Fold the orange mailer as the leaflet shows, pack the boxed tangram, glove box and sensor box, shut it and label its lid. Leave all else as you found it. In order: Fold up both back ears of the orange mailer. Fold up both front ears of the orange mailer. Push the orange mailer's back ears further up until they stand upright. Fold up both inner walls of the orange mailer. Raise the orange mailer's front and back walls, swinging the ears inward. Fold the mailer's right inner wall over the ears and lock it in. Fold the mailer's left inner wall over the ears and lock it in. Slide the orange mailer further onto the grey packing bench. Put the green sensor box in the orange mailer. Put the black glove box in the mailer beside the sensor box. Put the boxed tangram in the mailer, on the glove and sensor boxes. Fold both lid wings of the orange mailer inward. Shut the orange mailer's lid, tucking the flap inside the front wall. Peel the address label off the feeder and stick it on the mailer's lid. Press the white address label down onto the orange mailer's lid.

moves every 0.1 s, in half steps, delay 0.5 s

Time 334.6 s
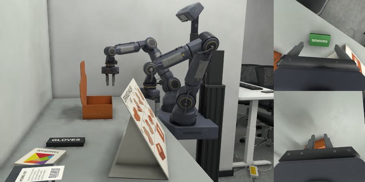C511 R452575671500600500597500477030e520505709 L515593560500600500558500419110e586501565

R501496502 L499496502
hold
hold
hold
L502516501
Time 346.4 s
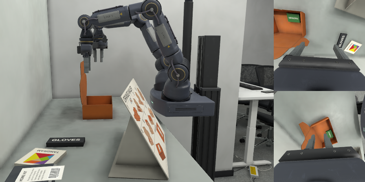C511 R434532639500600500597500476030e501463677 L435538547500600500511500401101e511462546

hold
hold
hold
hold
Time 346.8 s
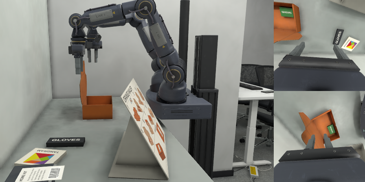C511 R430532633500600500597500476030e498463672 L431538541500600500511500401101e509462541

hold
R515512529 L500520477500500500489
R529526557500498500500 L496544451500502500500
R540536583 L493564430
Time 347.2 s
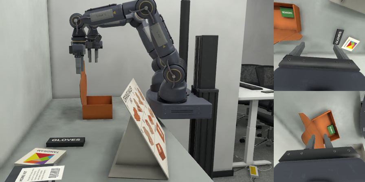C511 R430532633500600500597500476030e498463672 L431537541500600500511500401101e509462541

R546540595500498500500 L492574421500502500500
R549546599500498500500 L491578417500502500500
R546554593 L491576417
R544572578500498500500 L491576417499502502500
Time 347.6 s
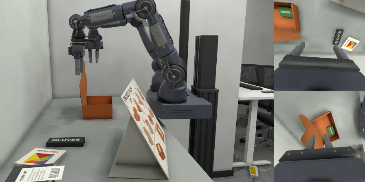C511 R433535639500600500597500476030e501462675 L431542537500600500511500401093e507463540

R538588561 L491578417499504502500
R534602546 L491578417
R530606535 L493580417
R525592525 L494586428500502500500
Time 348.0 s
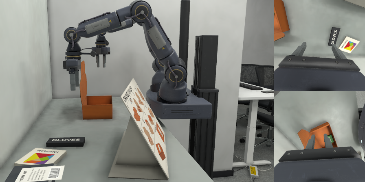C511 R441543656500600500597500477030e509460682 L429556522501600500509500400090e502468535

R518570517 L494590443
R512540509 L496584466
L500570485
L502540499
